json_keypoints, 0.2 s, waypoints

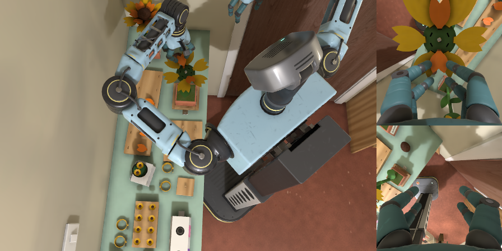R 397 -247 353, 1 0 -100, -1 -100 0, 74, tips 19 -45 131, 19 45 131, -19 45 131, -19 -45 131. L 438 20 280, -7 1 -100, 26 96 -1, 24, tips 19 19 131, 19 -21 131, -19 -18 130, -19 19 131. Base. Camera -39 364 1284, 23 -19 -95, -63 -78 0
{"right": {"points": [395.8, -246.7, 473.0, 397.9, -199.4, 353.1, 396.6, -293.7, 353.0], "thumb": [18.6, -45.4, 130.7], "index": [18.6, 45.1, 131.0], "middle": [-18.6, 44.9, 130.9], "ring": [-18.6, -45.1, 130.7]}, "left": {"points": [446.6, 18.2, 399.7, 443.6, 41.2, 279.9, 432.0, -1.4, 280.2], "thumb": [18.6, 19.3, 130.7], "index": [18.6, -21.1, 130.8], "middle": [-18.6, -18.2, 130.2], "ring": [-18.6, 19.2, 130.6]}, "base": [0.0, 0.0, 0.000]}

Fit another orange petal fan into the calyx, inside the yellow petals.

{"right": {"points": [395.8, -246.6, 473.0, 398.0, -199.2, 353.1, 396.6, -294.0, 353.0], "thumb": [18.6, -46.2, 130.6], "index": [18.6, 46.0, 131.0], "middle": [-18.6, 45.8, 130.9], "ring": [-18.6, -45.9, 130.7]}, "left": {"points": [446.8, 21.9, 395.7, 443.1, 40.7, 275.5, 432.3, 1.5, 276.5], "thumb": [18.6, 18.2, 130.3], "index": [18.6, -19.0, 130.1], "middle": [-18.6, -18.4, 130.0], "ring": [-18.6, 19.0, 129.8]}, "base": [0.0, 0.1, 0.000]}
